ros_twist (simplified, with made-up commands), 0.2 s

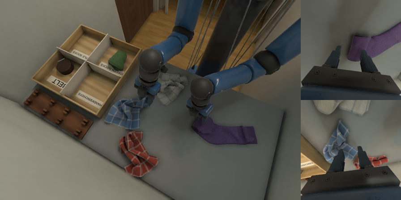R 442 -274 116, 24 -5 -97, 23 97 1, 39. L 414 -29 51, 10 22 -97, 35 90 24, 55. Base. Camera 660 -139 731, -33 -17 -93, -36 93 -4

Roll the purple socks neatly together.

right_twist: {linear: {x: 0.000, y: 0.000, z: 0.000}, angular: {x: 0.00, y: 0.00, z: 0.00}}
right_gripper: {position: 0.039}
left_twist: {linear: {x: 0.010, y: 0.025, z: 0.044}, angular: {x: -0.23, y: 0.13, z: 0.00}}
left_gripper: {position: 0.055}
cmd_vel: {linear: {x: 0.000, y: 0.000}, angular: {z: 0.00}}
